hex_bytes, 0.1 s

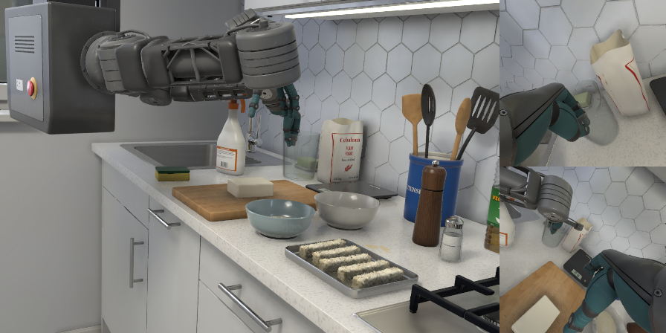R 58 123 1318, 0 100 0, 79 0 62, 96, tips 15 -12 123, 21 106 124, 4 106 125, -13 107 122. L 143 238 1614, 10 99 12, -55 15 -82, 0, tips 14 -39 124, 21 -51 126, 4 -55 125, -12 -67 121. Base. Camera 1269, 1 20 98, 100 -6 0

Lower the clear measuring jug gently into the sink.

8008008008008008000008008008008008008008008008008008008007FE7ED79A800800800FF6800800800800800800800800800800800800800800800
